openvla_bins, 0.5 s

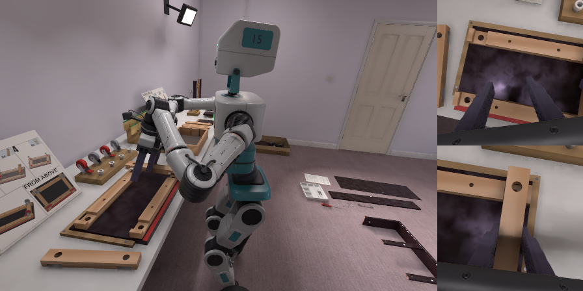R -314 99 993, -39 83 41, 14 -38 91, 39. L -300 100 773, -39 87 30, -19 -39 90, 60. Base. Camera 569, 6 -92 -39

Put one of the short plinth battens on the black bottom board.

127 133 129 128 128 128 0 128 128 128 128 128 128 119 128 128 128
